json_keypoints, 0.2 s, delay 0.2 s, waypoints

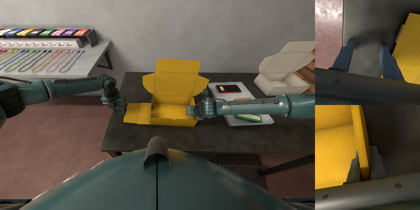R 496 -195 25, 56 0 -83, -2 -100 -1, 10. L 511 221 12, 0 0 -100, -7 -100 0, 43. Base. Head 0 50. Camera 103 2 543, 65 0 -76, 0 -100 0
{"right": {"points": [428.4, -195.1, 124.6, 495.9, -180.4, 25.3, 495.4, -210.5, 25.0]}, "left": {"points": [511.7, 220.9, 132.2, 509.2, 189.9, 12.0, 513.7, 253.1, 12.3]}, "base": [0.0, 0.0, 0.000], "head": [-0.002, 0.867]}

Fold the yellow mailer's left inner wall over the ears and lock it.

{"right": {"points": [429.6, -199.5, 109.6, 496.8, -187.1, 10.0, 496.3, -215.4, 10.2]}, "left": {"points": [516.4, 206.8, 126.1, 513.5, 173.8, 6.3, 518.7, 238.6, 6.0]}, "base": [0.3, -0.1, -0.001], "head": [0.002, 0.864]}
